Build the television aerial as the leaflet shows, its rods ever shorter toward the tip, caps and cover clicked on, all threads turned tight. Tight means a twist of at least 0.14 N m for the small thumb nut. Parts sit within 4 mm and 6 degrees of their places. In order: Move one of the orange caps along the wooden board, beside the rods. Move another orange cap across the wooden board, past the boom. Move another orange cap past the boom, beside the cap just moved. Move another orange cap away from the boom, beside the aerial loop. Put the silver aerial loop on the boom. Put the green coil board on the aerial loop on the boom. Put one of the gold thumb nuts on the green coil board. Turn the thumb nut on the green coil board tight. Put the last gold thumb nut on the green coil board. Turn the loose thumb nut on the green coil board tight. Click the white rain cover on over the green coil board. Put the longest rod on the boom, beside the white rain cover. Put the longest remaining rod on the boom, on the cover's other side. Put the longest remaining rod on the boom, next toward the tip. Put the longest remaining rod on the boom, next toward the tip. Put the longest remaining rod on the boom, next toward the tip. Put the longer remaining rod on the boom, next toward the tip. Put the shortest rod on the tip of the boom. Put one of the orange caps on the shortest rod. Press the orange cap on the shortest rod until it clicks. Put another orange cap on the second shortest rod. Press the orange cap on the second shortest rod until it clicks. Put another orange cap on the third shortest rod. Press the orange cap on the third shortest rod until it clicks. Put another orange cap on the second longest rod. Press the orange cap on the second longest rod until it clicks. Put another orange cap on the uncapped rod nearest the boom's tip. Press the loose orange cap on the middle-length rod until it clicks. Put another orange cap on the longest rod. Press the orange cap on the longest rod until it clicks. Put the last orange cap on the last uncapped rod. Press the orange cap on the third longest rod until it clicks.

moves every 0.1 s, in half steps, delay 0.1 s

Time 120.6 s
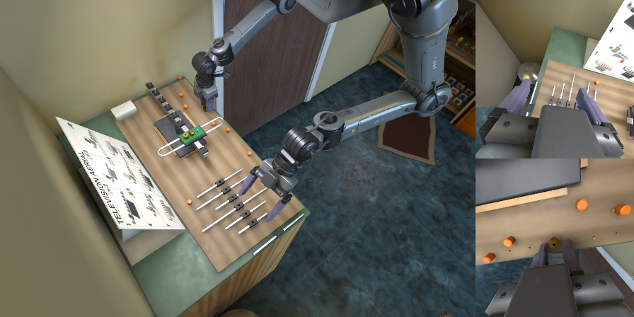C557 R475737463500600500439500579031e541646513 L517692334453576456431500573094e625640394

R500500500
R501500502500502500469
hold
R500502500
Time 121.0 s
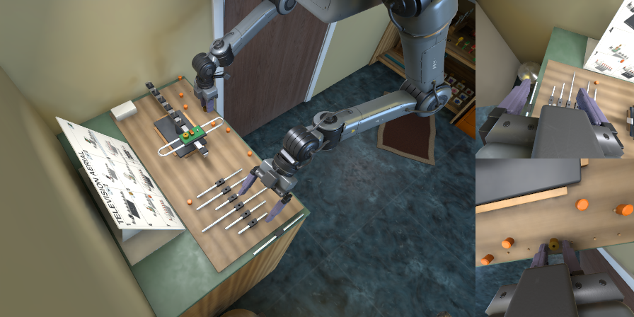C557 R475738463500600500439500579027e541646513 L517692334453576456431500573094e625640394

hold
hold
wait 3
R499486498
R499468494501496502500
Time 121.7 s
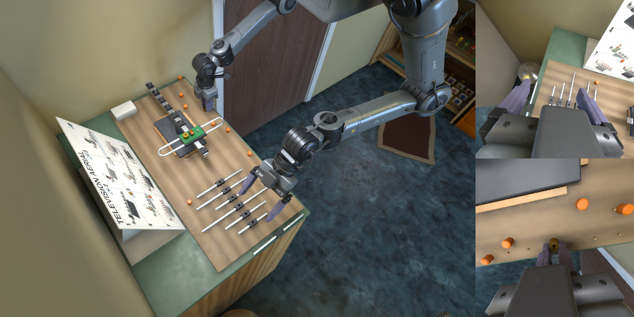C557 R475737463500600500439500579018e541646513 L517692334453576456431500573094e625640394

R498448475500488500500
R495436454500478500500
R493438433500470500500
R494446426500464500500
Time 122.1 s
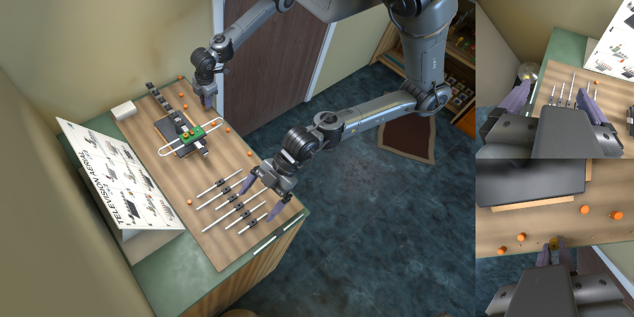C557 R474725456500600500430500571018e535647517 L517692334453576456431500573094e625640394

R495450424499464498500
R495452424499464498500
R495452424500464500500
R495452424500464500500
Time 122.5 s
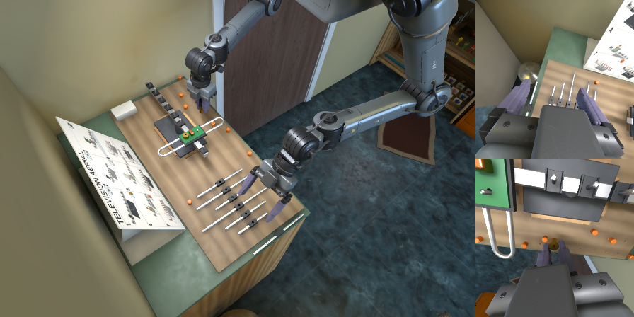C557 R473714439500600500413500549018e524650512 L517692334453576456431500573094e625640394

R493452424500466500500
R495454424499466498500
R495466433499468498500
R497480443500472500500
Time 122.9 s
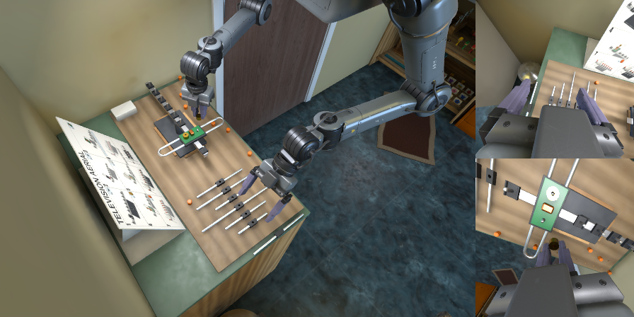C557 R472704422500600500403500525018e517653499 L517692334453576455431500573094e625640394

R499500463500482500500
R498514481500492500500
R499512494
hold
